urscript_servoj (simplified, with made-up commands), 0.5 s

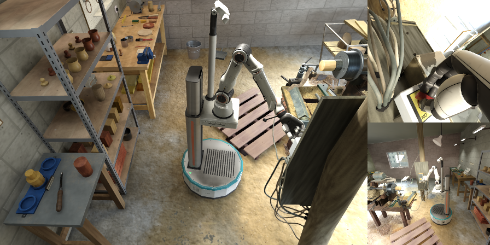R joints 16 7 138 62 -50 -133, 534 -335 246, 16 -99 -1, 81 13 -57, 11, tips 21 49 178, 34 81 179, 9 83 179, -14 57 94, -30 55 85. Torso joints 574. Base. Camera 84 -1329 1387, -18 67 -72, 98 20 -5
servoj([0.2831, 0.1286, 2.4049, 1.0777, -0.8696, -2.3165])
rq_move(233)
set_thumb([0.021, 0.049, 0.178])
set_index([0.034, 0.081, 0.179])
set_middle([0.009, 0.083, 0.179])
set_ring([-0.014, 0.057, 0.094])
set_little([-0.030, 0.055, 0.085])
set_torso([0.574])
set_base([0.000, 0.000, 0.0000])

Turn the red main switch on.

servoj([0.3101, 0.2144, 2.4665, 0.8878, -1.2020, -1.6696])
rq_move(255)
set_thumb([0.025, 0.080, 0.166])
set_index([0.031, 0.068, 0.173])
set_middle([0.008, 0.068, 0.172])
set_ring([-0.014, 0.057, 0.088])
set_little([-0.029, 0.057, 0.079])
set_base([0.000, 0.000, -0.0002])
